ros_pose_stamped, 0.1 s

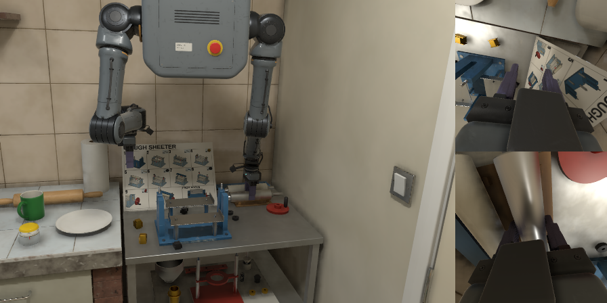R 376 -292 25, 0 0 -100, -99 -13 0, 52. L 286 249 219, 0 0 -100, 99 13 0, 48. Base. Camera -1345 80 761, 95 -14 -29, -14 -99 4
right_pose: {position: {x: 0.3765, y: -0.2919, z: 0.0248}, orientation: {x: -0.751, y: 0.660, z: -0.001, w: 0.000}}
right_gripper: {position: 0.0517}
left_pose: {position: {x: 0.2862, y: 0.2490, z: 0.2194}, orientation: {x: -0.658, y: -0.753, z: -0.001, w: 0.002}}
left_gripper: {position: 0.0482}
base: {forward: 0.0000, left: 0.0000, turn_left: 0.000}

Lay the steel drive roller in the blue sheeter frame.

right_pose: {position: {x: 0.3765, y: -0.2919, z: 0.0298}, orientation: {x: -0.751, y: 0.660, z: -0.001, w: 0.000}}
right_gripper: {position: 0.0417}
left_pose: {position: {x: 0.2823, y: 0.2475, z: 0.2174}, orientation: {x: -0.662, y: -0.750, z: -0.001, w: 0.002}}
base: {forward: -0.0001, left: 0.0000, turn_left: 0.000}
